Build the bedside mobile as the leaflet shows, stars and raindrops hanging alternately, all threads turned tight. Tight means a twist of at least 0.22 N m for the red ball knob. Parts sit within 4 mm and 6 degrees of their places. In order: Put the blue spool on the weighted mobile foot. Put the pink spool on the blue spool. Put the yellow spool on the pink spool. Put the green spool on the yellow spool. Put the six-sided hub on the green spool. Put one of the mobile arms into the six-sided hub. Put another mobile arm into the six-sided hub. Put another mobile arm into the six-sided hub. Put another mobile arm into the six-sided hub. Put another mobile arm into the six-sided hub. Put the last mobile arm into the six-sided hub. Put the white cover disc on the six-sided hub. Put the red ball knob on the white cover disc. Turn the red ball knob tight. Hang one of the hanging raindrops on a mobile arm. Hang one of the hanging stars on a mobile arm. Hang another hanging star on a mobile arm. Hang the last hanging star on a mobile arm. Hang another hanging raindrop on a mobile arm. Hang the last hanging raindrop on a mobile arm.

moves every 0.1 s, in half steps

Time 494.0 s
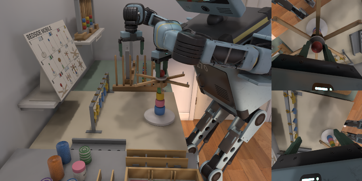C525 R491582546500600500594500534110e513538619 L529596507500600500437500422044e541542430

L500500500501396498500
L500500500501396498500e506476502
L500500500500396500500
L500498500498410499500
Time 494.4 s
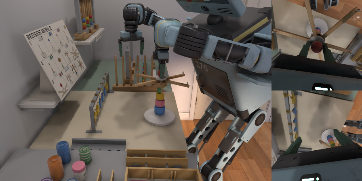C525 R491582546500600500594500534110e513538619 L529596507500600501510501401044e542537430

L500500500498430499500
L500500500500454500500
L500500500500478500500
L500500500500492500460
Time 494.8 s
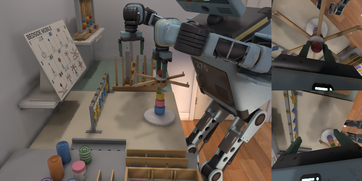C525 R491582546500600500594500534110e513538619 L529596507500600500539500408044e543535430

L500500500500496500460
L500500500500498500460
L500500500500500500466
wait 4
L500500500500534500500
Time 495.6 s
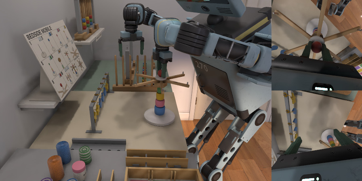C525 R491582546500600500594500534110e513538619 L529596507500600500540500408033e543534430

L500500500500570500500
L500500500500590500500
L500500500502600501500
L500500500502606501500
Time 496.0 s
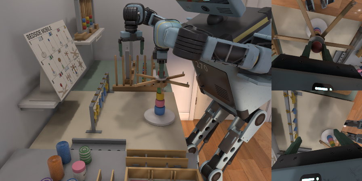C525 R491582546500600500594500534110e513538619 L529596507500600500478500403033e541539430

L500500500502606501500
L500500500502606501500
L500500500500606500500
L502500501500608500500e497512500
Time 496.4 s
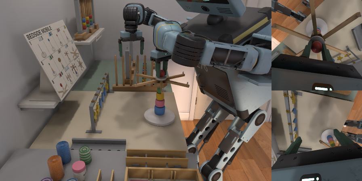C525 R491582546500600500594500534110e513538619 L529596507500600500414500448033e540544430

L502500501500608500500
L502500501500606500500
L502500501502606501500
L502500501502608501500
